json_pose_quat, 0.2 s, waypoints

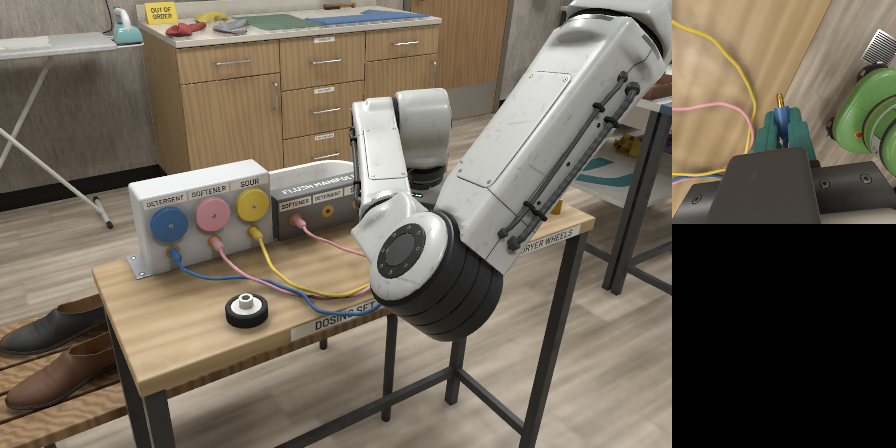R 609 27 890, 12 -17 -98, -81 -59 0, 14. Camera -2 561 1342, 75 -46 -47, -52 -86 1
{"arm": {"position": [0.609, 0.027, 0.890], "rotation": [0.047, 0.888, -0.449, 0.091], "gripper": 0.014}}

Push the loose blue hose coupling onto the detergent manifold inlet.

{"arm": {"position": [0.657, 0.027, 0.904], "rotation": [0.059, 0.924, -0.338, 0.168], "gripper": 0.000}}
